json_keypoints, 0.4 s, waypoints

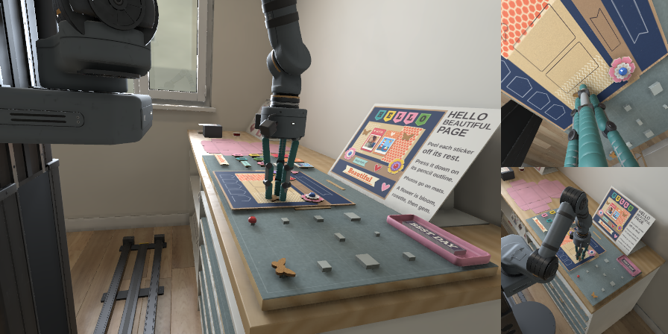R 444 -1 40, 0 -1 -100, 100 3 0, 23. Base. Camera 218 -561 251, 26 93 -25, 97 -25 7
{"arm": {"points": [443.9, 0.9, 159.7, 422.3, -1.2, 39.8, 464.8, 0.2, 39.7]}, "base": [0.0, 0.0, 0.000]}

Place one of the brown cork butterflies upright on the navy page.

{"arm": {"points": [443.9, 0.9, 157.9, 414.8, -1.7, 38.0, 472.4, 0.7, 37.8]}, "base": [0.0, 0.2, 0.000]}
